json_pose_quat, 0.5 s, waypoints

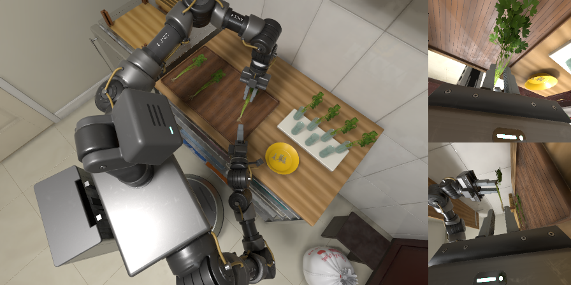R 420 93 119, 56 83 0, 0 0 -100, 22. L 528 198 131, -29 -22 -93, 59 -81 1, 19. Base. Camera 138 -173 919, 18 31 -93, 87 -50 0
{"right": {"position": [0.420, 0.093, 0.119], "rotation": [0.675, -0.677, 0.207, -0.208], "gripper": 0.022}, "left": {"position": [0.528, 0.198, 0.131], "rotation": [0.059, 0.935, 0.302, -0.173], "gripper": 0.019}, "base": [0.000, 0.000, 0.000]}

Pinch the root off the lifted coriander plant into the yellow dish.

{"left": {"position": [0.528, 0.196, 0.131], "rotation": [0.059, 0.934, 0.307, -0.173], "gripper": 0.018}}
